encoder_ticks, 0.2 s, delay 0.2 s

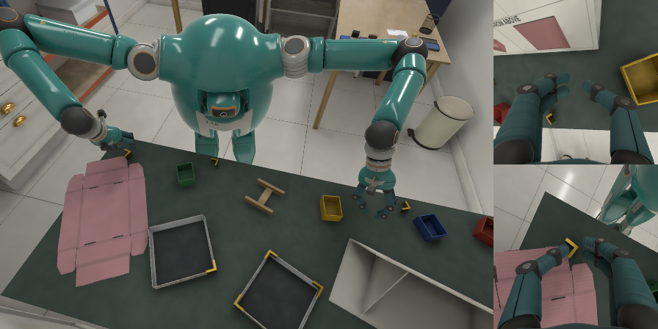R joints 47 116 -42 136 -60 78 115, 213 -348 58, -41 12 -90, -14 97 19, 18, tips 0 -19 146, 12 17 147, -12 17 146. L joints 91 98 -76 115 -106 63 -84, 528 406 86, 44 13 -89, -56 -74 -38, 18, tips 0 18 145, 12 -17 147, -12 -17 146. Torso joints 433. Base. Camera 827 -8 749, -59 8 -80, 9 100 4
2585,3367,1565,3600,1360,2935,3358,18,0,-19,146,12,17,147,-12,17,146,3083,3158,1181,3354,840,2767,1096,18,0,18,145,12,-17,147,-12,-17,146,433,0,0,2048

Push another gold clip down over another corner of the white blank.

2585,3367,1565,3600,1360,2935,3358,18,0,-19,146,12,17,146,-12,17,146,3016,3244,1168,3268,918,2680,908,19,0,19,145,12,-17,147,-12,-17,146,433,0,0,2048
